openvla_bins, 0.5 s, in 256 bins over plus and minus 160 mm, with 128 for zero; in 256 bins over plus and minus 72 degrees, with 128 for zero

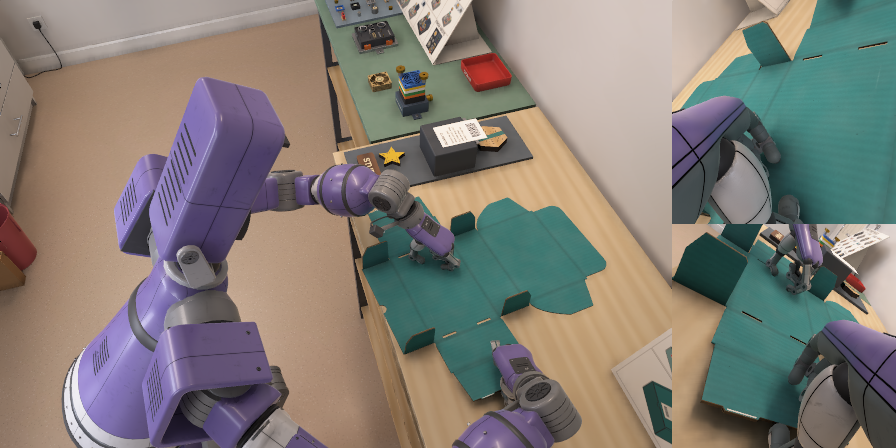R 313 294 1050, 9 52 85, -10 -84 52, 26, tips 16 18 106, 16 75 108, 6 44 74, -10 40 66. L 218 94 1244, 11 63 77, -90 -26 34, 21, tips 17 -21 106, 17 -72 107, 6 -44 74, -10 -40 66. Base. Camera 1898, -10 -63 -77

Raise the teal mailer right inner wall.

116 87 117 128 128 128 69 128 128 129 128 128 128 128 128 128 128 128 128 128 128 128 128 128 128 68 128 128 128 128 127 128 128 128 128 128 128 128 128 128 128
